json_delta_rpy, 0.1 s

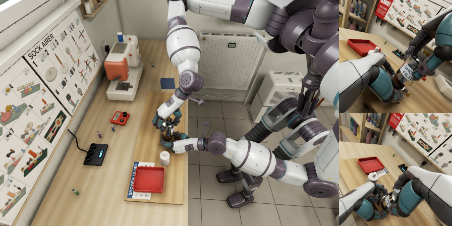R 568 -91 135, 0 0 -100, 99 16 0, 50, tips 19 17 153, 30 86 154, 6 89 155. L 564 -85 42, 39 -80 -46, -90 -44 0, 35, tips 22 -20 154, 21 -97 154, 8 -56 79. Camera 701 465 850, -17 -66 -74, -97 23 1

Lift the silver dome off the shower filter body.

{"right": {"position": {"x": 0.3, "y": -4.4, "z": 16.3}, "grip": 0.29}, "left": {"thumb": {"thumb_x": -0.4, "thumb_y": 1.4, "thumb_z": -0.3}}}
